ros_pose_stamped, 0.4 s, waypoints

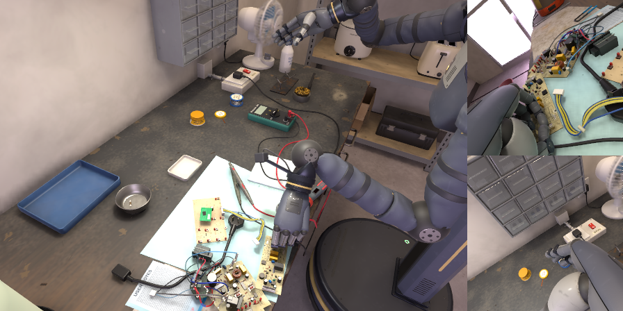R 552 -20 1067, 43 70 -57, 75 -63 -20, 96, tips 15 -12 123, 21 106 124, 4 106 125, -13 107 122, -28 104 102. L 356 427 755, 6 12 -99, 24 -96 -11, 0, tips 17 -40 104, 20 -52 106, 7 -44 67, -10 -42 60, -22 -40 54. Camera 269 852 1383, 34 -68 -65, -88 -48 4
right_pose: {position: {x: 0.5523, y: -0.0204, z: 1.0667}, orientation: {x: -0.823, y: -0.332, z: -0.372, w: 0.274}}
right_gripper: {position: 0.0960}
right_thumb: {thumb_x: 0.0149, thumb_y: -0.0120, thumb_z: 0.1231}
right_index: {index_x: 0.0211, index_y: 0.1056, index_z: 0.1242}
right_middle: {middle_x: 0.0039, middle_y: 0.1063, middle_z: 0.1253}
right_ring: {ring_x: -0.0126, ring_y: 0.1067, ring_z: 0.1216}
right_little: {little_x: -0.0282, little_y: 0.1043, little_z: 0.1022}
left_pose: {position: {x: 0.3559, y: 0.4274, z: 0.7547}, orientation: {x: -0.990, y: -0.121, z: -0.036, w: 0.057}}
left_gripper: {position: 0.0000}
left_thumb: {thumb_x: 0.0172, thumb_y: -0.0401, thumb_z: 0.1038}
left_index: {index_x: 0.0198, index_y: -0.0519, index_z: 0.1059}
left_middle: {middle_x: 0.0068, middle_y: -0.0438, middle_z: 0.0671}
left_ring: {ring_x: -0.0096, ring_y: -0.0418, ring_z: 0.0597}
left_little: {little_x: -0.0215, little_y: -0.0404, little_z: 0.0537}

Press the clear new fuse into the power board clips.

right_pose: {position: {x: 0.5538, y: -0.0197, z: 1.0661}, orientation: {x: -0.823, y: -0.331, z: -0.371, w: 0.274}}
left_pose: {position: {x: 0.3564, y: 0.4243, z: 0.7429}, orientation: {x: -0.991, y: -0.119, z: -0.031, w: 0.054}}
left_thumb: {thumb_x: 0.0183, thumb_y: -0.0441, thumb_z: 0.1048}
left_index: {index_x: 0.0208, index_y: -0.0464, index_z: 0.1057}
left_middle: {middle_x: 0.0068, middle_y: -0.0442, middle_z: 0.0649}
left_ring: {ring_x: -0.0097, ring_y: -0.0420, ring_z: 0.0585}
left_little: {little_x: -0.0214, little_y: -0.0408, little_z: 0.0526}
